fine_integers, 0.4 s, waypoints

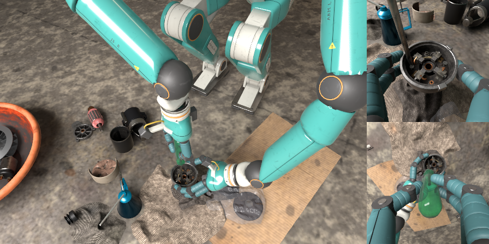R 526 96 268, -1 -1 -100, -51 -86 1, 13, tips 0 -15 145, 12 12 145, -12 18 146. L 499 88 81, 23 -84 -50, -97 -25 -2, 72, tips 0 46 145, 12 -43 146, -12 -43 146. Camera 828 325 846, -51 -36 -78, -54 84 -4
52642,9601,26805,30229,-8253,-98,1281,0,-1494,14486,1151,1223,14531,-1152,1772,14595,49865,8797,8131,18101,-14153,10627,7243,0,4637,14537,1151,-4342,14648,-1152,-4289,14637

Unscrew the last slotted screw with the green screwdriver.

52638,9508,27195,28072,-13952,-126,0,0,1247,13051,1152,-730,13562,-1152,-985,13235,49882,8893,8064,18576,-13905,10793,5751,0,1210,13779,1151,-1447,14151,-1151,-1492,14139
